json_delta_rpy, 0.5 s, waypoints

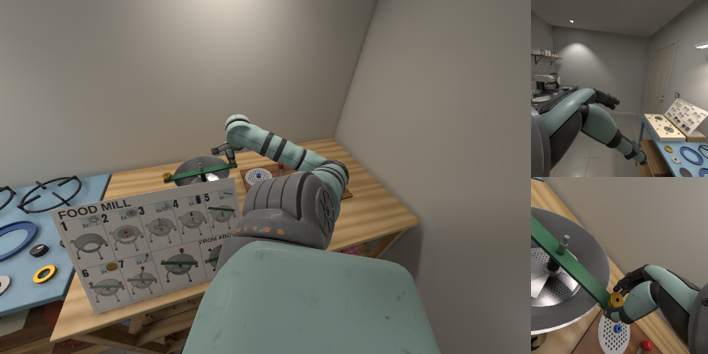R 233 -621 171, 0 1 -100, 53 -85 -1, 29, tips 13 19 104, 18 59 105, 3 60 106. L 389 249 585, 70 -47 -54, -67 -69 -27, 81, tips 13 10 103, 18 -89 104, 3 -89 105. Base. Head -80 43. Camera 21 -82 630, 10 -72 -69, -98 -17 3

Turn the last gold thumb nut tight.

{"right": {"position": {"x": -3.0, "y": 0.3, "z": 0.8}, "rotation": {"roll": -0.6, "pitch": -0.7, "yaw": 57.0}, "grip": 0.40, "thumb": {"thumb_x": 0.1, "thumb_y": -1.7, "thumb_z": 0.0}, "index": {"index_x": 0.0, "index_y": 1.3, "index_z": 0.0}, "middle": {"middle_x": 0.0, "middle_y": 1.5, "middle_z": 0.0}}, "left": {"position": {"x": -1.1, "y": 0.1, "z": 0.3}}}
